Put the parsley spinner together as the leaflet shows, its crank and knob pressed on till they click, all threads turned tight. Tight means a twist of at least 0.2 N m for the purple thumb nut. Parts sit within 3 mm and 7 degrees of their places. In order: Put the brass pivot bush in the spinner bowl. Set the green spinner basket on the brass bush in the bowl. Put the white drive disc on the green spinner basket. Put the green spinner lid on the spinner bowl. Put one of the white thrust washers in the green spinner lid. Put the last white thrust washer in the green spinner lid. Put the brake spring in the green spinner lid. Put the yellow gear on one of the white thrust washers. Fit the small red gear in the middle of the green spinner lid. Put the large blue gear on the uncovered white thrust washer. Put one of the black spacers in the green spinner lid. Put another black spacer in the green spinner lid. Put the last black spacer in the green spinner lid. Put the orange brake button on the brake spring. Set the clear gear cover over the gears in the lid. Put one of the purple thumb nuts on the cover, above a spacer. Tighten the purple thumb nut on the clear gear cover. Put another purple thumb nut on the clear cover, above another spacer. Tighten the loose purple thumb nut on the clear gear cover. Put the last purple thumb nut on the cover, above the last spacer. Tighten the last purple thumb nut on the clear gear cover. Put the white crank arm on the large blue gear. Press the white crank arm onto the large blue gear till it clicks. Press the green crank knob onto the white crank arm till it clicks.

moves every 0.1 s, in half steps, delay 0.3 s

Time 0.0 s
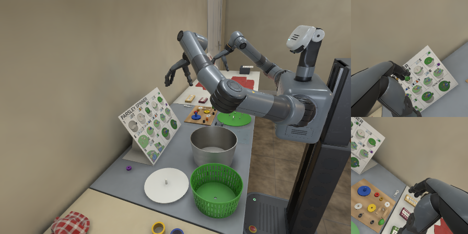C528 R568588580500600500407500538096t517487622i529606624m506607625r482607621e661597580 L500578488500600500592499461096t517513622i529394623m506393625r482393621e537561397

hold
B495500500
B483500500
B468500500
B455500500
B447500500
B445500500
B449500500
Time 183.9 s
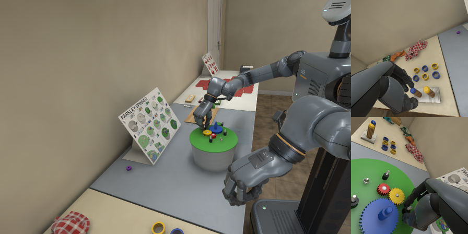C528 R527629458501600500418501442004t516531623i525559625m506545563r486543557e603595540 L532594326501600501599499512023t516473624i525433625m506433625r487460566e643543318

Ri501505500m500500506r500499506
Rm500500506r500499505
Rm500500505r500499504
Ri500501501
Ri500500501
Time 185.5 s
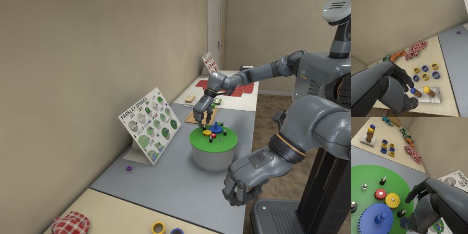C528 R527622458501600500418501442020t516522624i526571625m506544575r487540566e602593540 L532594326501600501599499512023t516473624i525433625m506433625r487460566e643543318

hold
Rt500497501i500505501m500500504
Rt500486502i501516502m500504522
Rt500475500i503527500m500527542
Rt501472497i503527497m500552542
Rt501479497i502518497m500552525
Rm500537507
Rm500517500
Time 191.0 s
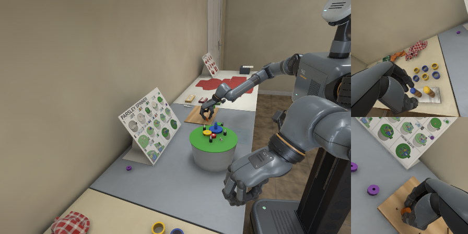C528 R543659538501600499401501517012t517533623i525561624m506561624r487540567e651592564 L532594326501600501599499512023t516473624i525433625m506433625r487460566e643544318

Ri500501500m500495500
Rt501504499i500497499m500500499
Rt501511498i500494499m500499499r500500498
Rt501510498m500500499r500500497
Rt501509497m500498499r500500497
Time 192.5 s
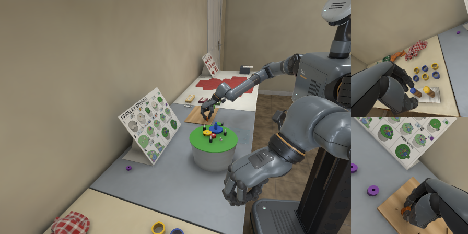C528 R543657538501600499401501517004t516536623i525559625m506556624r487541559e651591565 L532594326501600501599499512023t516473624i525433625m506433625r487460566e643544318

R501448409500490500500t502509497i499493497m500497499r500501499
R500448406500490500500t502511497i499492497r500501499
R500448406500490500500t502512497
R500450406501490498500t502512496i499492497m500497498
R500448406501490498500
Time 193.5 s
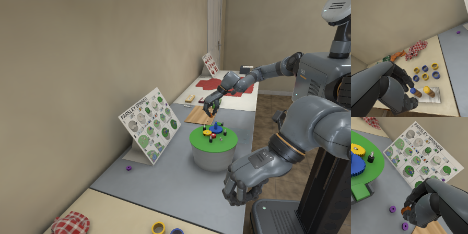C528 R543629494500600500400500501003t517537623i525559625m506555623r486543556e630595559 L532594326501600501599499512023t516473624i525433625m506433625r487460566e643544318

R501450404498490499500
R501456404500490500500
R499466402500490500500
R499490397500488500500
R500514400498488499500
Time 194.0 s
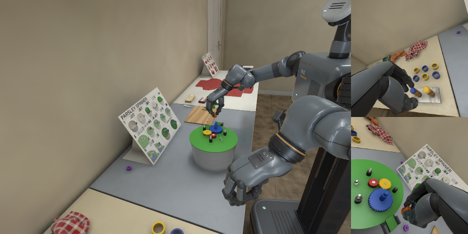C528 R543615468501600500400501491003t517537623i525559625m506555623r486543556e610595546 L532594326501600501599499512023t516473624i525433625m506433625r487460566e643544318

R501528409497490501500e467504442
R501536424499492502500
R501538448499494502500
R501534472
R500522489
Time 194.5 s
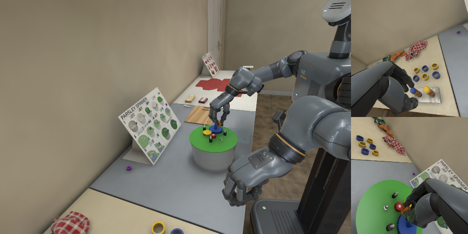C528 R543614441501600500402501481003t517537623i525559625m506555623r486543556e595595528 L532594326501600501599499512023t516473624i525433625m506433625r487460566e643544318

hold
hold
hold
R502508501
R501516503t502511497m500498500
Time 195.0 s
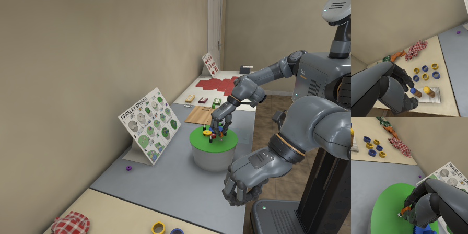C528 R543621433500600500402500478003t517537623i525559625m506555623r486543556e593597523 L532594326501600501599499512023t516473624i525433625m506433625r487460566e643544318

R501518503
R502514501
R500508500
hold
hold
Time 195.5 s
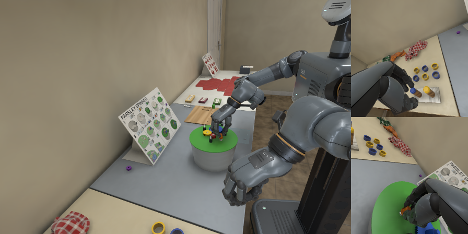C528 R544624434500600500402500478004t517537623i525559625m506556624r486543556e594598524 L532594326501600501599499512023t516473624i525433625m506433625r487460566e643544318

R500500500
R500502500t501508497i499492497
Rt500503499i500497499m500499499
Rt500499500i500501500m500501500
Rt500499500i500502500m500502500
Rt500498500i500502500m500502500
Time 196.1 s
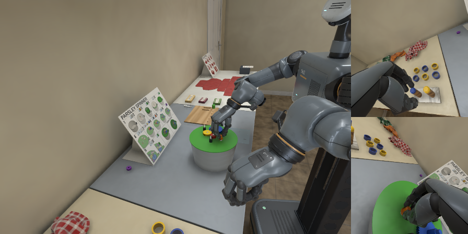C528 R543625434500600500402500478004t516537623i525559625m506556624r486543556e595599524 L532594326501600501599499512023t516473624i525433625m506433625r487460566e643544318

Rt500498500i500502500m500503500
Rt500496500i500504500m500505500
Ri500502500r500499502
Rr500498506
Rt501499500i500499500r500497507
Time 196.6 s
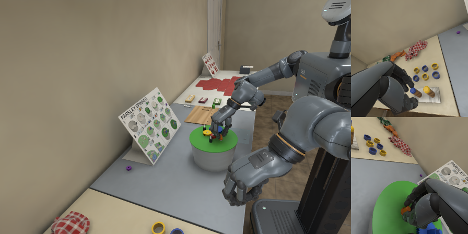C528 R543625434500600500402500478010t516534623i525562625m506559624r486543556e595599524 L532594326501600501599499512023t516473624i525433625m506433625r487460566e643544318

Rr500499506
Rr500500504
Rr500500503
hold
hold
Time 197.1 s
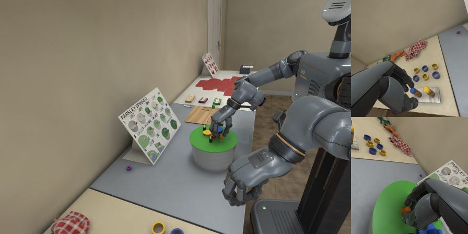C528 R543625434500600500402500478015t517531623i525563625m506562624r487540564e595599524 L532594326501600501599499512023t516473624i525433625m506433625r487460566e643544318

R501478503t500497500i500503499m500504500
R504456506i500502499m500503500
R514450523500506500500t500495500i500505500m500505501
R523456547500516500500t500497500i500503500e507488529
R533468574500524500500t500497500i500503500m500503500
R541484590501528498500t500498500
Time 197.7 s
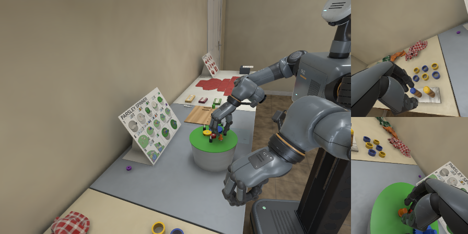C528 R544620434500600499402500478019t517529623i525565624m506565624r487540566e594598524 L532594326501600501599499512023t516473624i525433625m506433625r487460566e643544318

R543502595501530498500
R544518594501530498500
R545534592501530498500e570514565
R542546588500528500500e578514561
R537562580500524500500e595550533
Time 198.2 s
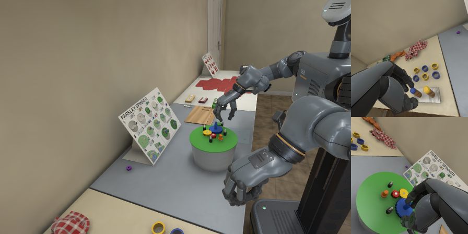C528 R553613453500600499400500500027t517525623i526569624m506569624r487540566e601598536 L532594326501600501599499512023t516473624i525433625m506433625r487460566e643544318

R533576569503522499500e603574510
R527588553503518499500e594552509
R521596542503514499500
R518590534500512500500
R515580531500510500500
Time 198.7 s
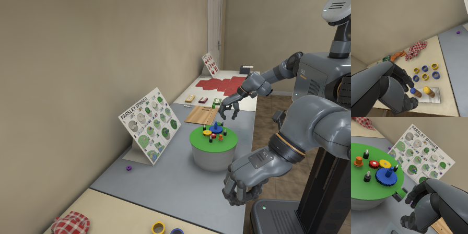C528 R563627476500600498403500524027t517525623i526569624m506569624r487540566e625609548 L532594326501600501599499512023t516473624i525433625m506433625r487460566e643544318

R511564525500508500500
R508546517
R505524509500502500500
hold
hold
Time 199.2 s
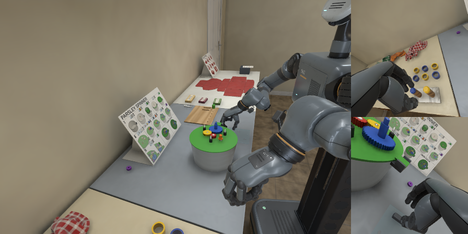C528 R568649485500600498406501534028t517525623i526569624m506569624r487540566e642612552 L532594326501600501599499512023t516473624i525433625m506433625r487460566e643543318

hold
R498518499
R498534499502500501500e499504497
R501532498
R500522500
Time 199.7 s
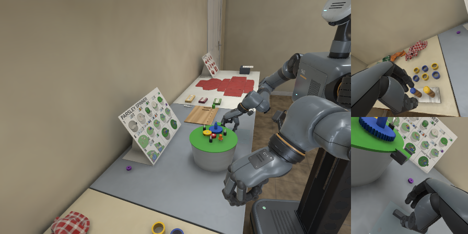C528 R568653486500600498406501535028t517525623i526569624m506569624r487540566e644612552 L532594326501600501599499512023t516473624i525433625m506433625r487460566e643543318

R500520500
R500518500
R500510500
hold
hold
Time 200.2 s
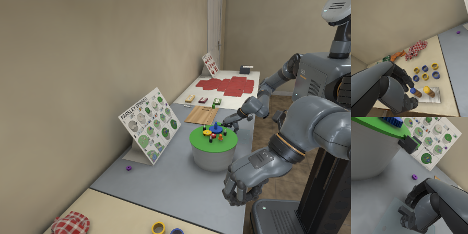C528 R568660486500600499406500535028t517525623i526569624m506569624r487540566e645613551 L532594326501600501599499512023t516473624i525433625m506433625r487460566e643544318

Rt500503500i500498500m500498500
Rt500505500i500496500m500495500
Rt500505500
Rt500504500i500496500m500495500
Rt500504500i500496500m500495500
Rt500504500i500496500m500495500
Rt500504500i500496500m500495500
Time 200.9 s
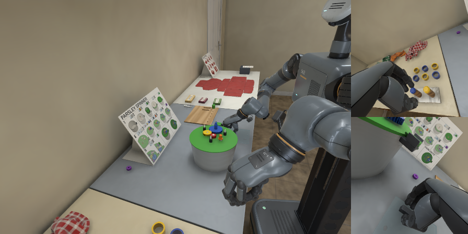C528 R568661486500600499406500535020t517529623i525566624m506565624r487540566e645614551 L532594326501600501599499512023t516473624i525433625m506433625r487460566e643544318

Rt500499500i500496500m500495500
Ri500496500m500500499
Ri500496500m500501500
Ri500495500
Rt501509498i500497499m500496499
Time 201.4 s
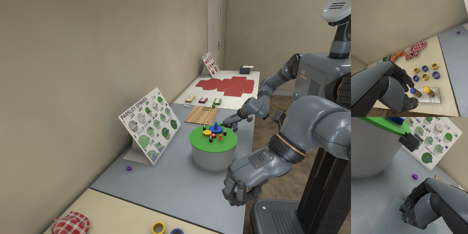C528 R568661486500600499406500535010t517532624i525560624m506558625r487540566e645614551 L532594326501600501599499512023t516473624i525433625m506433625r487460566e643544318

Rt503527490i499489495m500488494r500500498
Rt506541479i499482490m500481489r500500497
Rt506542476i498478488m500480488
Ri498477489r500500497
Rr500500497
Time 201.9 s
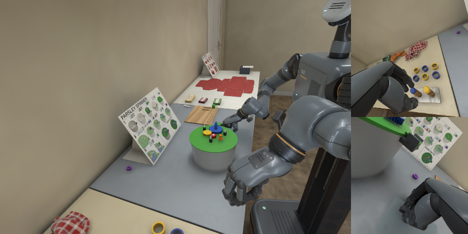C528 R568661486500600499406500535008t517532623i524557625m506557624r487540566e645614551 L532594326501600501599499512023t516473624i525433625m506433625r487460566e643544318

Rt507540477r500500497
Rr500500497
R500496500
R500478500i498477488r500501498
R496456500
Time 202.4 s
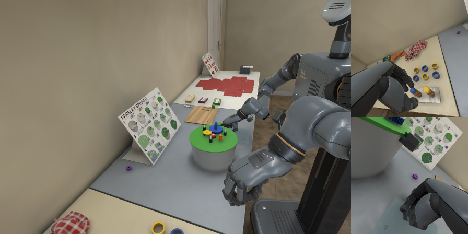C528 R568661486500600499406500535005t516535623i524557624m506557624r487540561e645614551 L532594326501600501599499512023t516473624i525433625m506433625r487460566e643544318

R484434502501502498500e472488503
R472418503r500501498e458486501
R463408505e451486498
R459406504e446486494
R455402502500500500500e441484490
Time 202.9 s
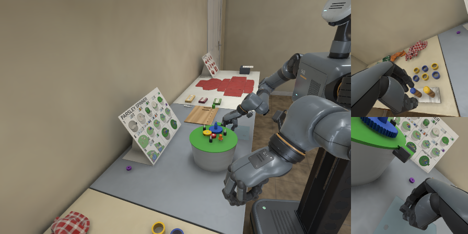C528 R567653486500600499406500535005t516535623i524557624m506557624r487541558e642612552 L532594326501600501599499512023t516473624i525433625m506433625r487460566e643544318

R454402501e435480485
R443414497e426480479
R429426488500502500500e420478469
R416442478e417476459
R408456471500502500500e420472454
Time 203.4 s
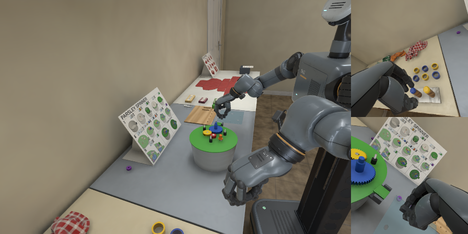C528 R555627487500600499407500536005t516535623i524557624m506557624r487542556e627608549 L532594326501600501599499512023t516473624i525433625m506433625r487460566e643543318

R413462460
R421462446499502502500
R441472426
R459486410501502503500
R477498398501504503500
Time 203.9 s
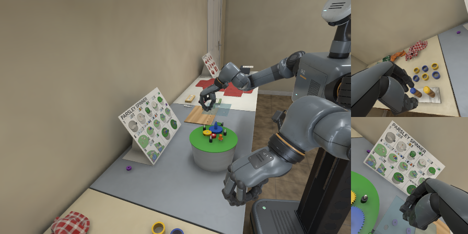C528 R533612480501600500407501537005t516535623i524557624m506557624r487542556e605601538 L532594326501600501599499512023t516473624i525433625m506433625r487460566e643544318

R491506396
R501508404e472490433
R503508418e480490445
R504516445
R503524469497500501500
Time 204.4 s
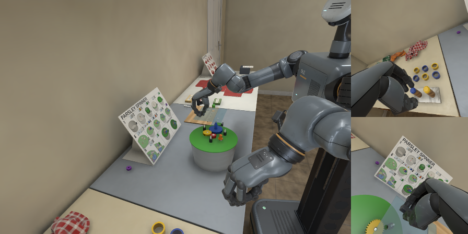C528 R522608459500600500408500539005t516535623i524557624m506557624r487542556e590596517 L532594326501600501599499512023t516473624i525433625m506433625r487460566e643544318

R501518487
hold
hold
hold
R502508501502502501500
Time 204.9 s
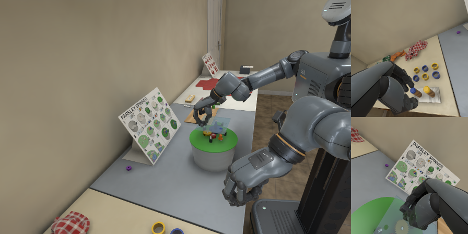C528 R523613442499600500408500539005t516535623i524557624m506557624r487542556e588596508 L532594326501600501599499512023t516473624i525433625m506433625r487460566e643544318

R503518499505502504500
R502522501
R500520500
R500510500
Rt508540477i498477488r500501500
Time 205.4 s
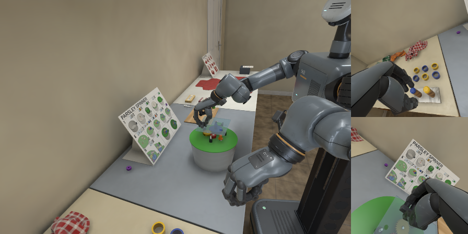C528 R523615443498600501409498540005t516535623i524557624m506557624r487542556e588596508 L532594326501600501599499512023t516473624i525433625m506433625r487460566e643544318

R502500501
hold
hold
hold
R499502502500498500500
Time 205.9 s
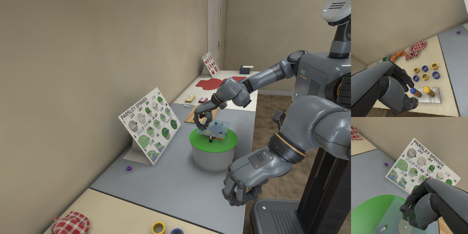C528 R523618443497600501408497540005t517535623i524557624m506557624r486543556e589598508 L532594326501600501599499512023t516473624i525433625m506433625r487460566e643544318

R499506502499498502500
R501510503
R502510501
R500510500500498500500
R500510500
R500512500
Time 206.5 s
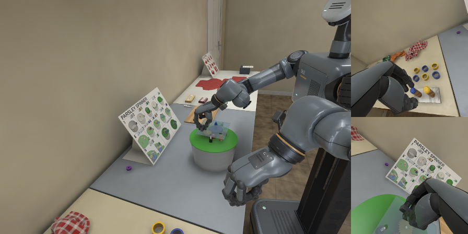C528 R523619443496600501408496539005t517535623i524557624m506557624r486543556e589598509 L532594326501600501599499512023t516473624i525433625m506433625r487460566e643544318

R500510500
hold
hold
R502500501
hold
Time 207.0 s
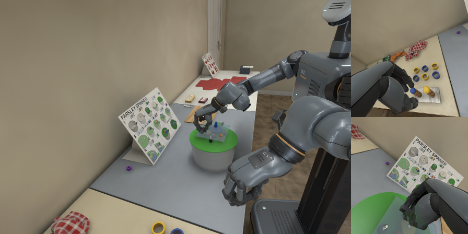C528 R523622443496600501408496539005t517535623i524557624m506557624r486543556e590600510 L532594326501600501599499512023t516473624i525433625m506433625r487460566e643544318

R500500500
hold
R500502500
R500506500
R500508500t504522491i499488495m500489495
Rt500499500i500499500m500499500
Ri500501500m500501500
Rt500499500i500501500m500502500
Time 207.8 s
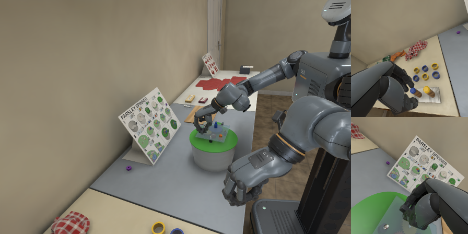C528 R523623443496600501408496539005t517535623i524557624m506557624r486543556e590600510 L532594326501600501599499512023t516473624i525433625m506433625r487460566e643544318

Rt500500499i500502499m500502499
Rt500499500i500502500m500502500
Rt500497500i500504500m500503500
Rt500497500
Rt500498500m500502500r500499503
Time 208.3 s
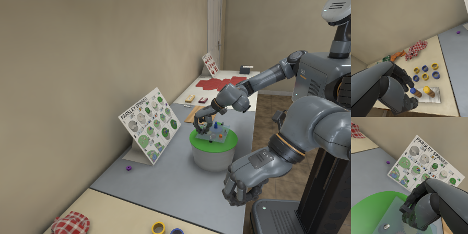C528 R523624443496600501408496539011t517532623i525559624m506559624r486543556e591600510 L532594326501600501599499512023t516473624i525433625m506433625r487460566e643544318

Ri500501500m500502500r500499505
Ri500501500r500499505
Rr500499505
Rr500499505
R502488501t500498500i500503500m500503500r500499504
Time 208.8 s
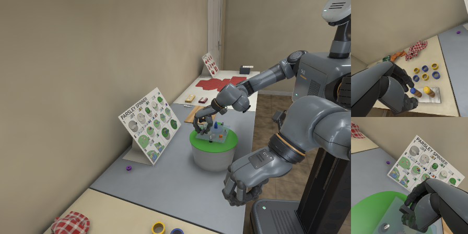C528 R523624443496600501408496539017t516529623i525563624m506563624r487542559e591600510 L532594326501600501599499512023t516473624i525433625m506433625r487460566e643544318

R502468501
R501460507500494500500t500495501i500505501m500505501e493482512
R504468521500482500500i500504501r500500501
R504484535500470500500t500494500i501506500m500506500
R506498542500464500500t500495500m500505500
